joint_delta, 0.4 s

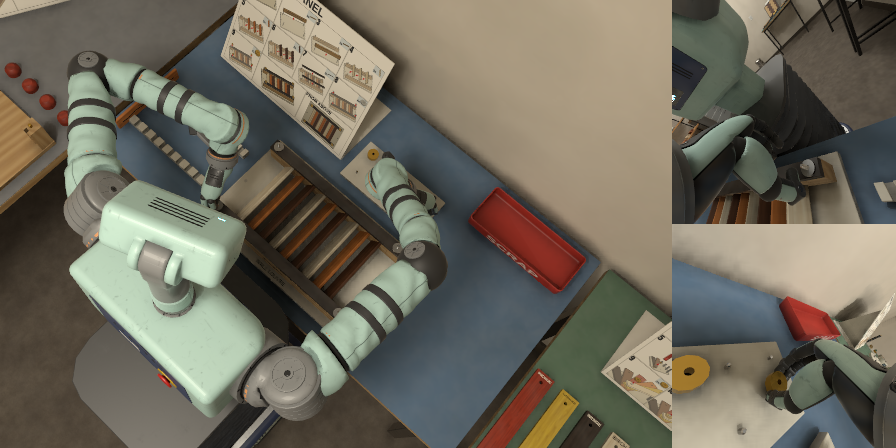R joints 95 29 -112 73 -135 89 -75, 581 -151 843, 0 0 -100, 54 -84 0, 20, tips 13 23 104, 20 56 105, 6 55 105. L joints 58 70 -59 132 145 -99 -53, 255 184 941, 0 0 -100, 90 45 0, 20, tips 14 -17 91, 14 -62 92, 5 -36 62. Torso joints 258. Base. Camera 6 -306 2305, 27 18 -95, 67 -74 5

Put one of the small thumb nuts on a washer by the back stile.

R516509501514507508494485t501512497i499493498m500494498 L500500500500500500500501t500500500i500500500m500500500 B500500500
